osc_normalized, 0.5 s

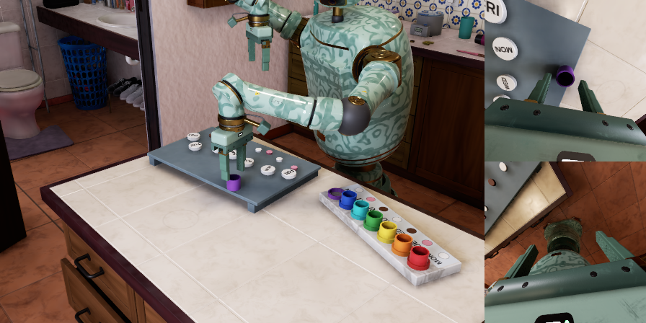R 355 -97 224, 0 0 -100, 0 -100 0, 110. L 597 348 85, 0 0 -100, 84 55 0, 52. Base. Camera 974 1479 701, -30 -84 -44, -94 34 -1

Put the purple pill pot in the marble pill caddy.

[0.000, 0.000, 0.000, 0.000, 0.000, 0.000, -1.00, 0.001, 0.000, -0.115, 0.000, 0.000, 0.000, 0.05, 0.000, 0.000, 0.000]
